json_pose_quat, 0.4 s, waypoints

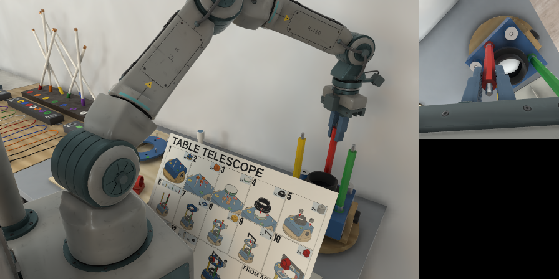R 657 -99 250, 0 1 -100, -34 -94 -1, 18. Base. Camera -87 -481 619, 56 69 -45, 78 -63 1
{"arm": {"position": [0.657, -0.099, 0.250], "rotation": [0.003, -0.985, 0.175, -0.001], "gripper": 0.018}, "base": [0.000, 0.000, 0.000]}

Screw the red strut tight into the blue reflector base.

{"arm": {"position": [0.655, -0.099, 0.249], "rotation": [-0.003, -0.785, 0.619, -0.001], "gripper": 0.009}}
